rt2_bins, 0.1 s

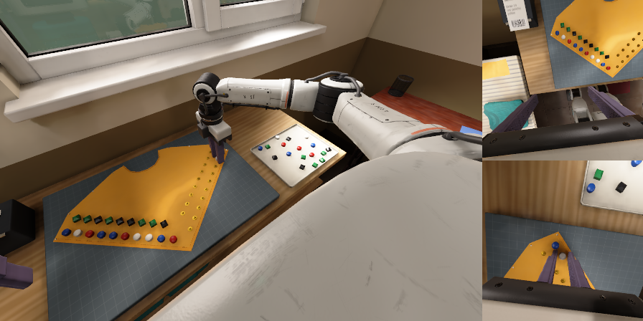R 532 -246 834, 0 0 -100, -100 0 0, 26. L 340 230 1041, 0 0 -100, 0 -100 0, 128. Base. Camera 132 -47 1323, 52 -39 -76, -60 -80 0

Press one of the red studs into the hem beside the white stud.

0 128 128 132 128 128 128 193 128 128 128 128 128 128 0 128 128 128
